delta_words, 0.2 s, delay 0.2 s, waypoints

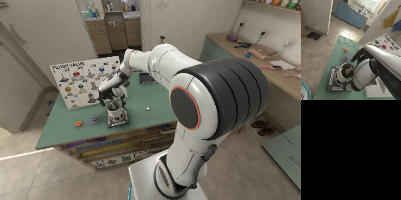R -214 510 420, -2 99 -14, -100 -2 5, 62, tips 21 10 177, 21 125 178, 9 62 105, -14 57 94, -30 55 84. Camera 647, 0 75 67, 100 0 0

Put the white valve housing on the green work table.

R down 18 away 1 tipaway 1 close 9t500507500i500496500m500500500r500500500l500500499
